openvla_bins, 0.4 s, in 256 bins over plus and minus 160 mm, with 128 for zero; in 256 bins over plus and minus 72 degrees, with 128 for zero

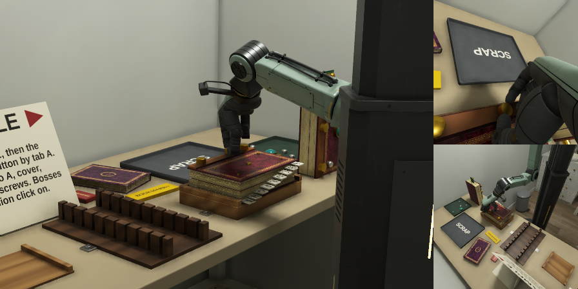R 32 20 1662, 0 97 26, -14 -26 96, 11, tips 22 35 128, 23 78 131, 8 53 89, -13 49 79. Base. Camera 535, 1 -97 -26

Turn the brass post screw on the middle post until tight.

127 128 129 128 86 117 26 128 128 128 128 128 128 128 128 128 128 128 128 128 128 128
